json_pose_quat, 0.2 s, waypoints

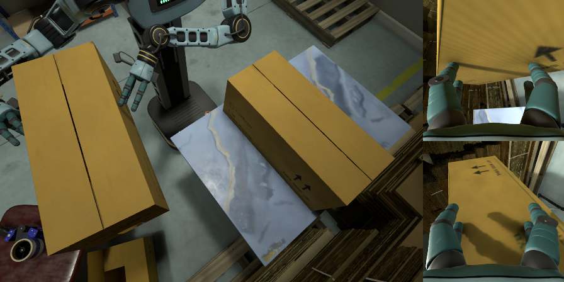R 228 -591 987, 91 29 -31, -34 7 -94, 112, tips 19 -66 131, 19 66 131, -19 66 131, -19 -66 131. L 287 -314 991, 41 -81 -43, -60 12 -79, 112, tips 19 66 131, 19 -66 131, -19 -66 131, -19 66 131. Camera 721 -338 1573, -28 25 -93, 60 80 3
{"right": {"position": [0.228, -0.591, 0.987], "rotation": [0.503, -0.611, 0.530, -0.304], "gripper": 0.112, "thumb": [0.019, -0.066, 0.131], "index": [0.019, 0.066, 0.131], "middle": [-0.019, 0.066, 0.131], "ring": [-0.019, -0.066, 0.131]}, "left": {"position": [0.287, -0.314, 0.991], "rotation": [0.010, 0.395, -0.747, 0.534], "gripper": 0.112, "thumb": [0.019, 0.066, 0.131], "index": [0.019, -0.066, 0.131], "middle": [-0.019, -0.066, 0.131], "ring": [-0.019, 0.066, 0.131]}}

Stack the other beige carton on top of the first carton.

{"right": {"position": [0.231, -0.585, 0.993], "rotation": [0.507, -0.612, 0.524, -0.305], "middle": [-0.019, 0.057, 0.135], "ring": [-0.019, -0.064, 0.131]}, "left": {"position": [0.286, -0.320, 0.998], "rotation": [0.010, 0.397, -0.745, 0.536], "gripper": 0.101, "thumb": [0.022, 0.055, 0.134], "index": [0.019, -0.051, 0.135]}}
